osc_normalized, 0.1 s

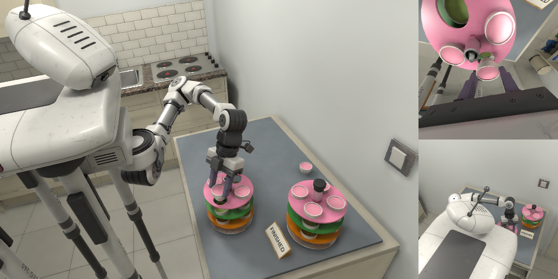R 461 -102 215, -32 -19 -93, 50 -87 0, 49. Base. Camera 363 -662 808, 13 81 -58, 97 -23 -11

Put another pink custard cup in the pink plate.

[0.000, 0.001, -0.052, 0.000, 0.000, 0.000, 0.30, 0.000, 0.000, 0.000]
